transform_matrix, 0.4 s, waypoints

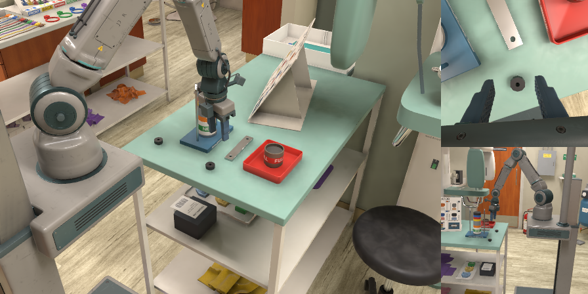R 461 -161 118, 9 -3 -100, -29 -96 1, 48. Base. Camera -455 -750 820, 69 44 -57, 54 -84 0
matrix: 0.952 -0.293 0.088 0.461 -0.291 -0.956 -0.032 -0.161 0.094 0.005 -0.996 0.118; gripper: 0.048
base: 0.000 0.000 0.000

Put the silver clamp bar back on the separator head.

matrix: 0.999 0.033 0.006 0.539 0.033 -0.999 -0.001 -0.175 0.006 0.001 -1.000 0.079
